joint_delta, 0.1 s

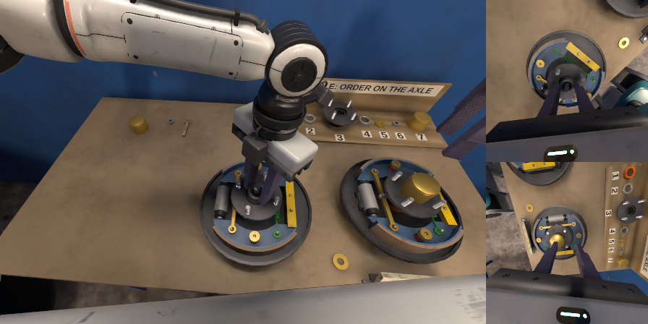R joints 124 79 -104 115 105 -105 -29, 358 -380 237, 0 0 -100, 91 -40 0, 47. L joints 104 0 -101 95 108 -83 38, 342 -49 130, -7 10 -99, -80 -60 0, 35. Torso joints 368. Base. Head -4 54. Camera 142 -5 507, 58 -4 -81, -7 -100 0

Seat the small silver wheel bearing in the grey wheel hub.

R500499500498500500499500 L495499496497498503497515 B500500500
